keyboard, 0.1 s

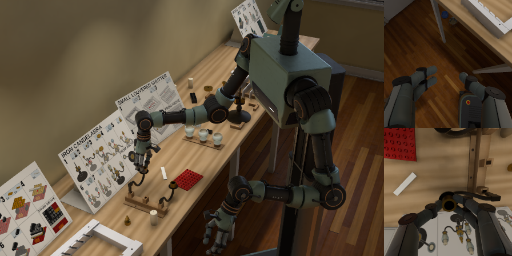R -210 1310 1720, -4 100 -8, -45 -9 -89, 17, tips 0 -17 145, 12 17 147, -12 16 146. L 63 1236 1182, -42 88 -23, -31 10 94, 42, tips 0 30 146, 12 -29 147, -12 -29 147. Base. Camera 1424, 0 54 84, 100 0 0

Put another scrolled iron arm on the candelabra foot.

R> d5 r15 w9 e3 j1 x15 thumb 0 2 -2 index 0 -3 -2 middle 0 -2 -1
